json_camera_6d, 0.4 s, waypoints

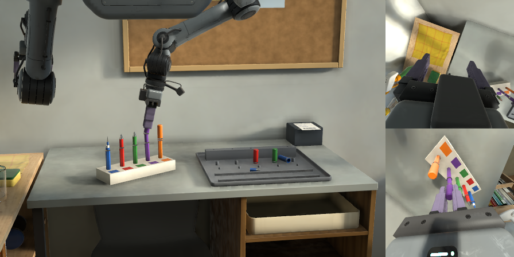R -153 -15 1876, -20 96 20, 15 23 -96, 17. L -546 -178 1877, -23 79 57, 95 5 32, 94. Base. Camera 579, 0 -97 -23
{"right": {"position": [-0.153, -0.015, 1.876], "rotation": [0.969, 0.160, 0.187, 0.148, 0.226, -0.963], "gripper": 0.017}, "left": {"position": [-0.546, -0.178, 1.877], "rotation": [-0.228, -0.612, 0.757, 0.945, 0.048, 0.323], "gripper": 0.094}, "base": [0.000, 0.000, 0.000]}

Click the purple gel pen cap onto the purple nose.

{"right": {"position": [-0.150, -0.011, 1.876], "rotation": [0.969, 0.160, 0.187, 0.148, 0.226, -0.963], "gripper": 0.000}, "left": {"position": [-0.546, -0.178, 1.877], "rotation": [-0.226, -0.612, 0.758, 0.945, 0.050, 0.323], "gripper": 0.094}, "base": [0.000, 0.000, 0.000]}
